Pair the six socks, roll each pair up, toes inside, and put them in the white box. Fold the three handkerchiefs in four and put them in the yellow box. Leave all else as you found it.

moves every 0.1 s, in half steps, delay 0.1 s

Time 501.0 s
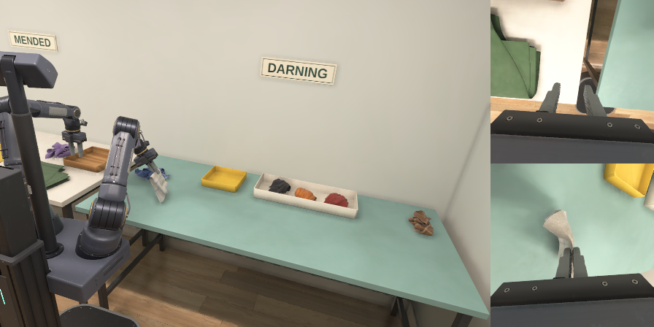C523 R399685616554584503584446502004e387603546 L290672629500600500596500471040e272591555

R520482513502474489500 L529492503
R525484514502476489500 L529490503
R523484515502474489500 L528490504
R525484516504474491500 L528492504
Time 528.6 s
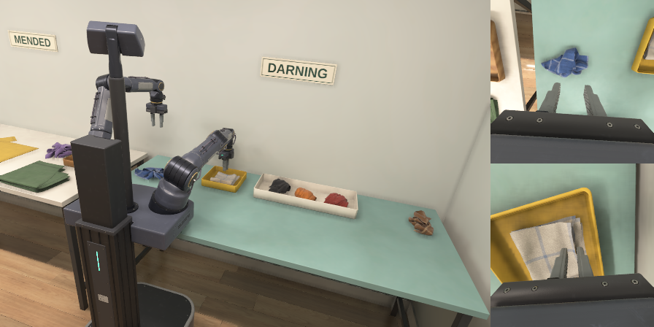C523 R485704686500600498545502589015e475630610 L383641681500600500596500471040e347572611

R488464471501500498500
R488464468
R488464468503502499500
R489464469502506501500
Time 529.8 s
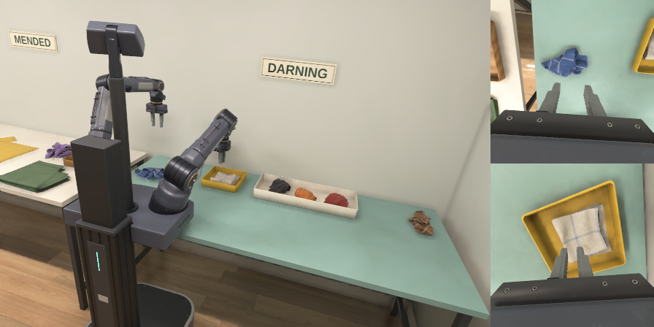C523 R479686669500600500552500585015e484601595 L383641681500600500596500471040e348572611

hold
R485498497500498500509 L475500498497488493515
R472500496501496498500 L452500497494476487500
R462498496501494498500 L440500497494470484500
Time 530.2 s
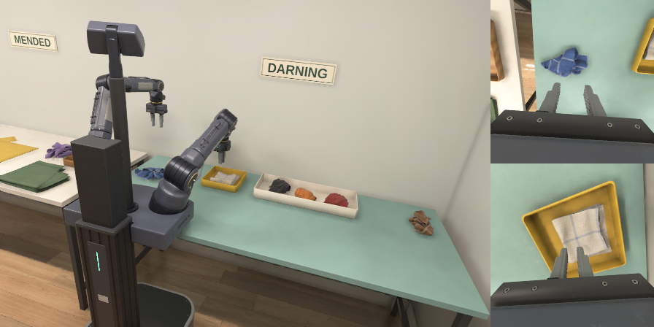C523 R478686669500600500552500585015e483601595 L382641681501600499597499474040e346572611

R462498496500494500500 L443500496494470484500
R465500499500494500500 L450500496494470484500
R465502499500494500500 L454502494492470483500
R463500498500496500500 L457502493493470486500
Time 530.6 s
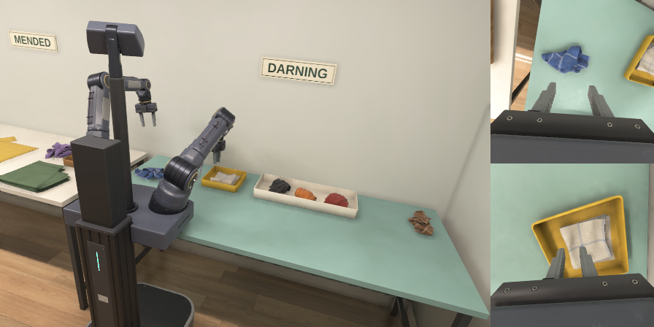C523 R471686669500600500548500588024e481599596 L370641680513599496599486496055e338571609

R464500496500496500500 L459502490493472486500
R463500498500494500500 L462502489494470484500
R463500498500494500500 L464502489494470484500
R462502499500494500500 L467504488494470484500
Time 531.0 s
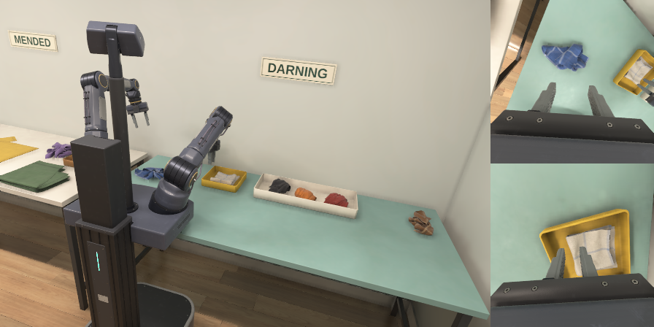C523 R463687669501600500545500589024e478599597 L362642679525597495595476518055e332570606

R462502499500494500500e491508511 L471504486494472484500
R462502499500494500500 L474504485494470484500
R463500498500496500500 L478504483491470485500
R462502499500496500500 L479504484493470486500
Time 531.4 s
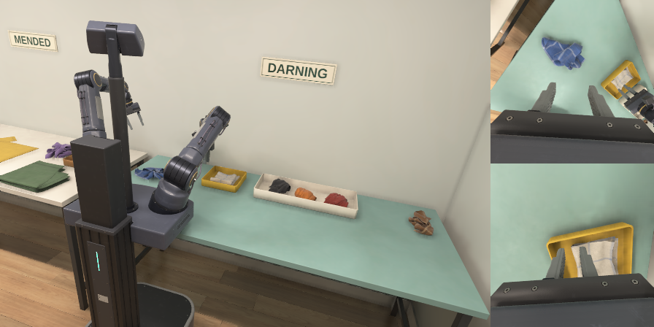C523 R455687669501600500541500591024e475599599 L355643677538593497586466539055e327569602

R462502499500494500500 L482504484494472484500
R461502501500494500500 L486504481492472483500
R461500501502494501500 L490504479490472482500
R464502500 L494502480489476481500
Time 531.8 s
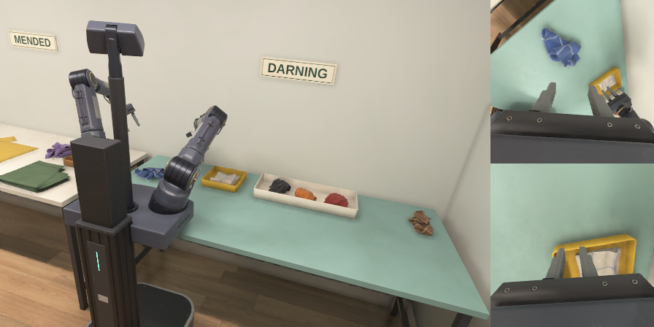C523 R447688669501600500538500593024e471599601 L351644674548588501571460558055e324568598

R464502500500498500500 L497502479485480478500
R463502502500498500500 L499502480484482477500
R463504502 L499504480484482477500
R464504500500498500500 L503504478485480476500
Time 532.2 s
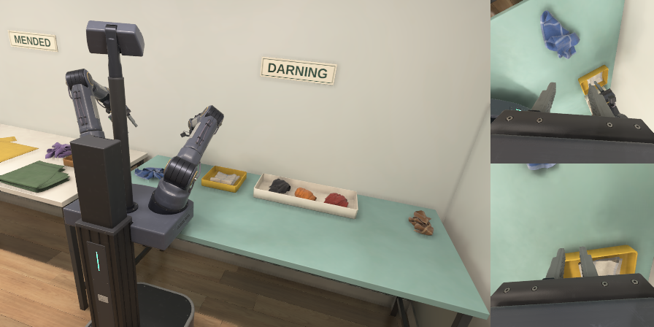C523 R439689670501600500536500593024e467600603 L350645670560580502555457572055e321568596

R464504500500498500500 L505504477485480476500
R463504502 L505504477484480477500
R463504502500498500500 L505504477484482477500
R463506502 L509506475484482477500
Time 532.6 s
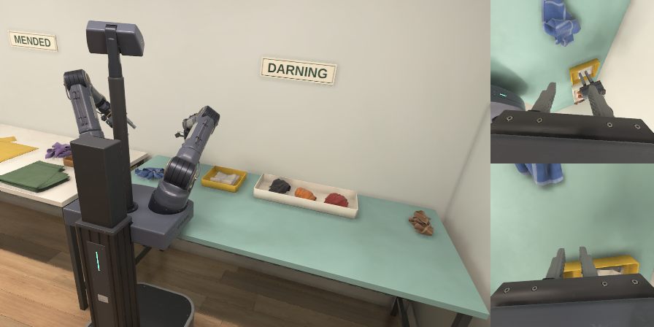C523 R431690671501600500535500594024e462601605 L351646666573568503536458583055e319568596

R463506502502498501500 L512506474485480476500
R463506502502496501500 L511506476485480476500
R462506504 L512506474484480477500
R462508504 L514508475484482477500
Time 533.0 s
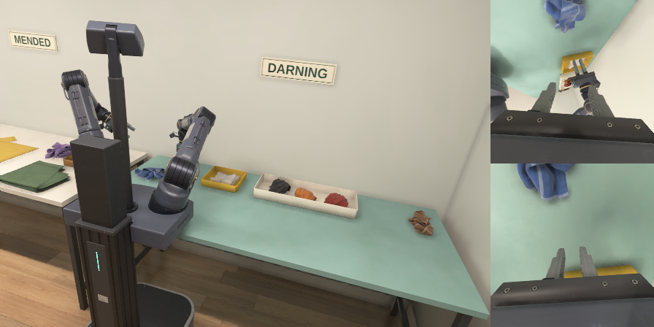C523 R423691672501600500533500594024e457603607 L353648661583555507516464592055e317569595

R462506504500498500500 L515508474484482477500
R462506504 L516508472484482477500
R462508504 L517508470484480477500
R462508504500498500500 L519508472485480476500
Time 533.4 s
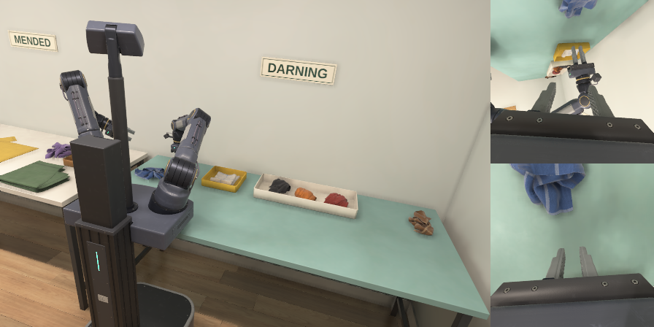C523 R415693673501600500531500595024e451606609 L355650657590542513498474597055e316569595

R459508504 L521508471486480477500
R459508504502498501500 L521510471485482478500
R461508505502498501500 L522510469484482477500
R461508505 L525510469482480476500
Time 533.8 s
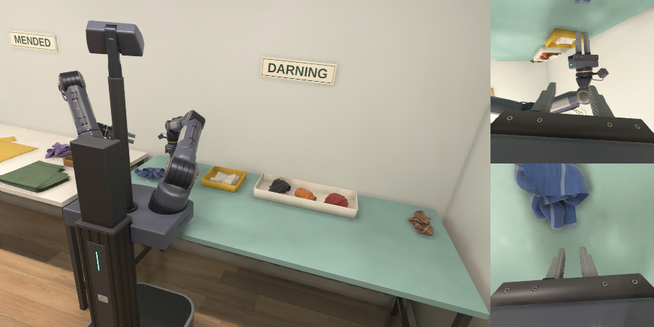C523 R406695674501600500530500595024e444610611 L359652651593529522481486597055e314570595

R461508505500498500500 L524510470485482478500
R475506502 L516506479492488487500
hold
L502498497500500500500
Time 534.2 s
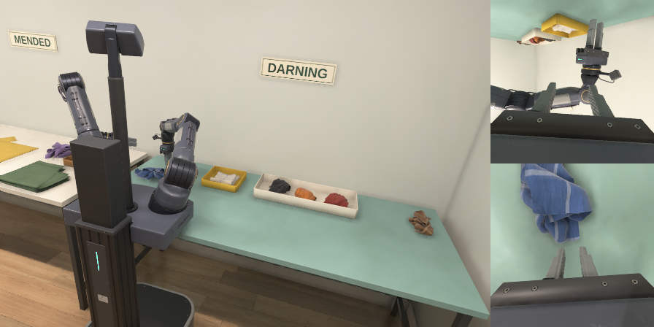C523 R399697676501600500529500596024e438614612 L363654646593518531468500595055e313572597

hold
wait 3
R502498497
hold
hold
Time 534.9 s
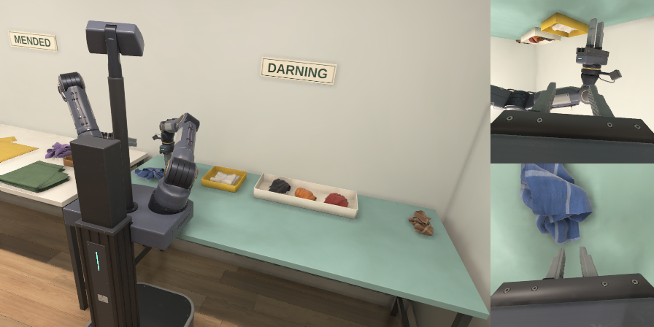C523 R399697676501600500529500596024e438614612 L363654646593518531468500595055e313572597

hold
R498510499
R494522498499498502500
R491530499
R491530499
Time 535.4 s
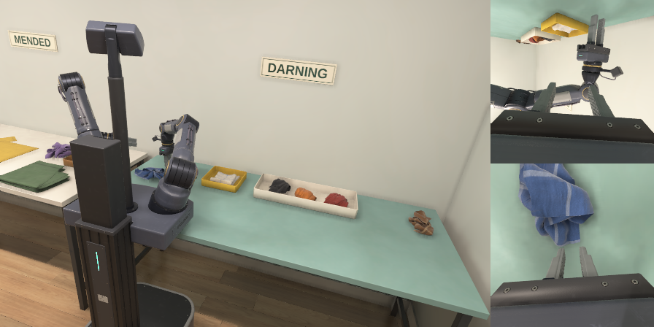C523 R398700676500600500528500596024e438615613 L363654646593518531468500595055e313572597

R492528497
R494530498
R497530498502500501500
R499532497
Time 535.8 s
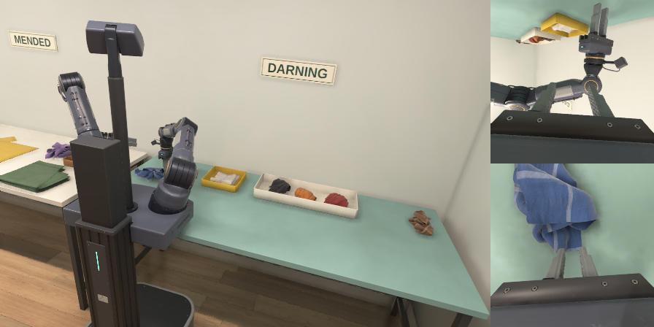C523 R396707676500600500528500596024e436620614 L363654646593518531468500595055e313572597

R501530498
R501530498
R501530498
R501526498
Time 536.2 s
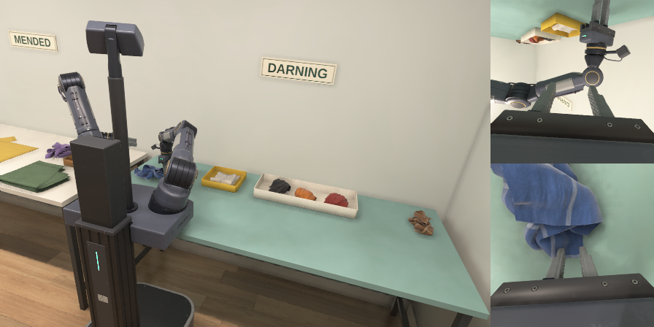C523 R396714676500600500528500596024e435624615 L363654646593518531468500595055e313572597

R499518497
hold
hold
hold
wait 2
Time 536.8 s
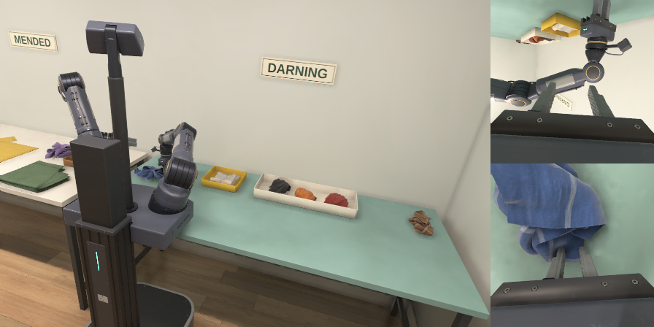C523 R396717676500600500528500596024e434626615 L363654646593518531468500595055e313572597

R502500497
R502502497
R501504498
R501504498
R501504498
